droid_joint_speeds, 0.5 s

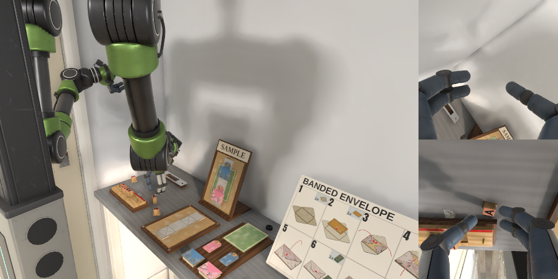R joints -40 15 64 41 -59 118, 410 158 53, -12 5 -99, -3 -100 -4, 33, tips 0 -26 145, 12 24 147, -12 24 146. L joints 46 -19 139 87 -63 79, 474 365 470, 93 11 -35, 34 -63 70, 48, tips 0 33 129, 12 -32 131, -12 -32 131. Torso joints 790. Base. Camera -319 -789 727, 70 62 -36, 66 -75 0

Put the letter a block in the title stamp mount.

[-0.01, 0.08, -0.27, 0.06, 0.16, -0.13, 0.78, 0.000, 0.004, 0.000, 0.000, -0.005, 0.001, 0.000, -0.004, 0.000, 0.00, 0.00, 0.00, 0.00, 0.00, 0.00, 0.62, 0.000, 0.000, 0.000, 0.000, 0.000, 0.000, 0.000, 0.000, 0.000, 0.000, 0.000, 0.000, 0.000]
